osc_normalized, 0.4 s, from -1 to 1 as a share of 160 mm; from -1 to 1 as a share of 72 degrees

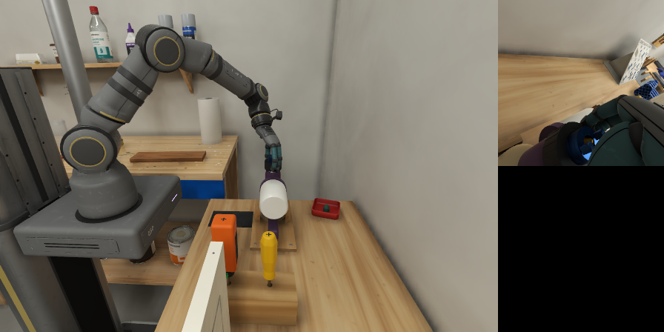R 465 192 205, 1 1 -100, 37 -93 0, 44, tips 10 10 104, 17 68 106, 2 65 105. Base. Camera 452 -500 486, -8 92 -38, 100 8 -2

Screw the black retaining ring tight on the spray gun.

[0.002, 0.001, -0.001, 0.000, 0.000, 0.000, -0.33, 0.004, -0.045, 0.002, -0.004, 0.042, 0.000, 0.004, 0.045, 0.002, 0.000, 0.000, 0.000]
